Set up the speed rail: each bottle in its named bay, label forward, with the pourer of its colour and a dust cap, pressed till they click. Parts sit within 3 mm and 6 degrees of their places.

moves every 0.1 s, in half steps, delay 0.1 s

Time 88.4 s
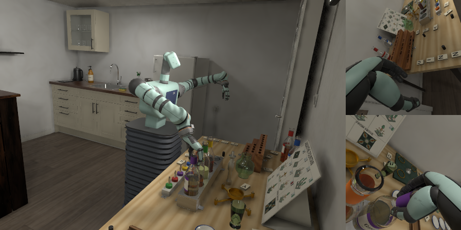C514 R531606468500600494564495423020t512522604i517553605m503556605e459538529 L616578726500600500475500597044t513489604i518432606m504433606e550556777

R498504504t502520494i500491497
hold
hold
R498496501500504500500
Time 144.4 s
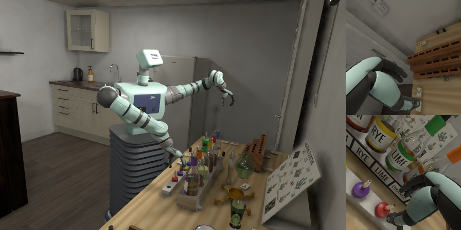C514 R513632503500600500591500458046t513510605i518569606m504569606e431548498 L596570618500600500403500476044t513489605i518432605m503432606e566546684

R496544498
R497546499
R497540502t500503500i500497500m500497500
R496530500t500506500i500495500m500494500
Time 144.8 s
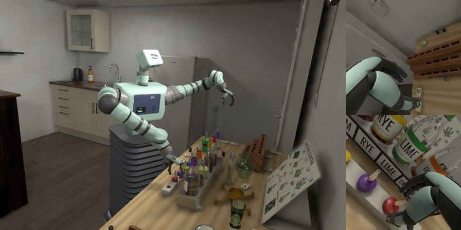C514 R513642503500600500591500458045t513510605i518568606m504568606e432556497 L596570618500600500403500476044t513489605i518432605m503432606e566546684

R497520499
R498508501t500505500i500494500m500494500
Rt500505500i500494500m500494500
R497498502t500505500i500494500m500494500
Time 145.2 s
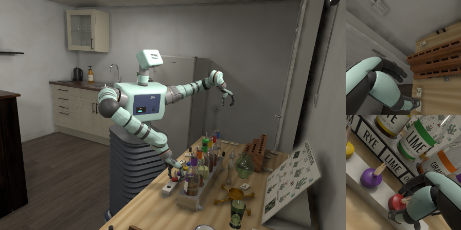C514 R513645503500600500591500458031t513517605i518561606m504560606e433559497 L596570618500600500403500476044t513489605i518432605m503432606e566546684

Rt500505500i500493500m500494500
Rt500501499i500498499m500499499
R497498499t501512497i499492498m500496498
Rt502524493i499486496m500493497
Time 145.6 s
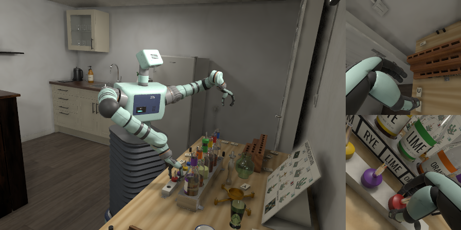C514 R513645503500600500591500458027t513518604i518558605m504557605e433559497 L596570618500600500403500476044t513489605i518432605m503432606e566546684

Rt503531489i499481494m500490497
R497494502i499481493
R498482501i499480493m501489496
R498468501t502522493i499484495m501492497
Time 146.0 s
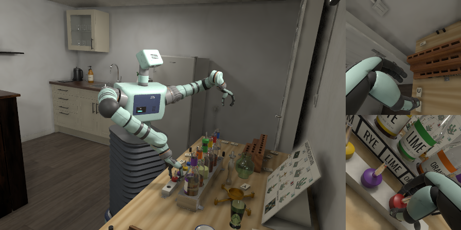C514 R513644503500600500591500458025t513520604i518557605m503557605e432558497 L596570618500600500403500476044t513489605i518432605m503432606e566546684

R499456503t502521494i499486496
R503444505
R515428517
R526416531
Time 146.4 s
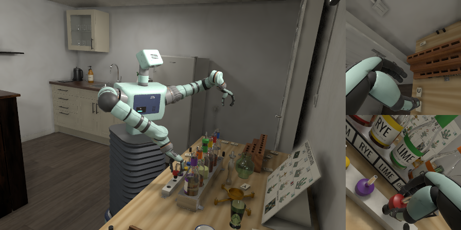C514 R515632505500600500591500458025t513519604i518558606m504557605e432549498 L596570618500600500403500476044t513489605i518432605m503432606e566546684

R531410544
R534408552
R531408559
R529410560
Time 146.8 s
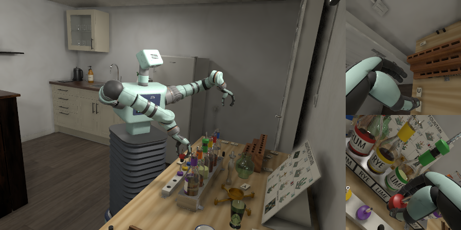C514 R523612515500600500591500458025t513519604i518558605m504557605e438535503 L596570618500600500403500476044t513489605i518432605m503432606e566546684

R534416561t502523493i499485495
R546422561t502525492i499483495m500491497
R562430556
R575438551t503526491i500483494
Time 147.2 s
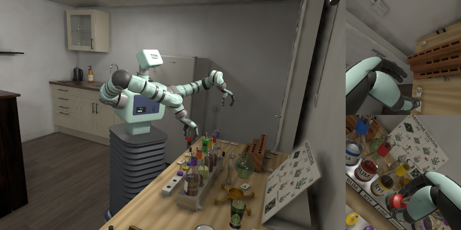C514 R534596528500600500591500458025t512519604i517557606m503557605e447526512 L596570618500600500403500476044t513489605i518432605m503432606e566546684

R585448544
R588456538t503529489i499481493m501490496
R586462530t503530489
R580468524i499481493
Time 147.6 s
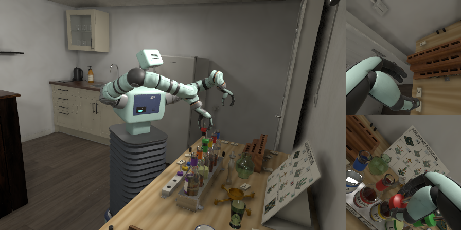C514 R553586537499600500591501458025t512520604i518557605m503557605e462526524 L596570618500600500403500476044t513489605i518432605m503432606e566546684

R560476518
R537484511
R515492502
R502496499t503523492i498486495m500492497
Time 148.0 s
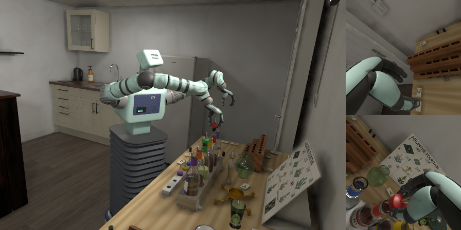C514 R563583540499600500591501458024t512520604i519557605m504557605e470529531 L596570618500600500403500476044t513489605i518432605m503432606e566546684

Rt503521494i498487496
hold
hold
R497504499
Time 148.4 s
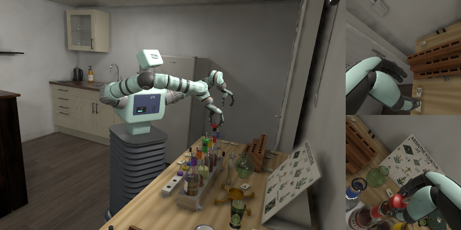C514 R563583539500600500591500458025t513519605i518557605m503557605e470529531 L596570618500600500403500476044t513489605i518432605m503432606e566546684

R498510497
R498514497
R497516499
R496518500
